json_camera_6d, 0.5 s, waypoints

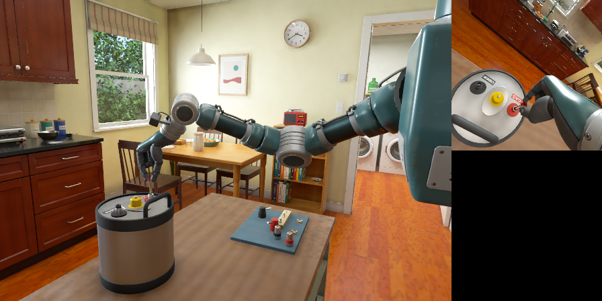R -213 75 812, -4 99 15, -90 -10 42, 1, tips 16 36 124, 16 58 126, 7 45 63, -10 43 56, -22 42 51. Base. Camera 1310, 2 -98 -19
{"arm": {"position": [-0.213, 0.075, 0.812], "rotation": [-0.426, 0.123, -0.896, -0.904, -0.099, 0.416], "gripper": 0.001, "thumb": [0.016, 0.036, 0.124], "index": [0.016, 0.058, 0.126], "middle": [0.007, 0.045, 0.063], "ring": [-0.010, 0.043, 0.056], "little": [-0.022, 0.042, 0.051]}, "base": [0.000, 0.000, 0.000]}

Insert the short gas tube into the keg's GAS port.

{"arm": {"position": [-0.213, 0.080, 0.813], "rotation": [-0.426, 0.124, -0.896, -0.904, -0.099, 0.417], "gripper": 0.000, "thumb": [0.016, 0.044, 0.121], "index": [0.018, 0.049, 0.122], "middle": [0.007, 0.045, 0.063], "ring": [-0.010, 0.043, 0.056], "little": [-0.022, 0.042, 0.051]}, "base": [0.000, 0.000, 0.000]}
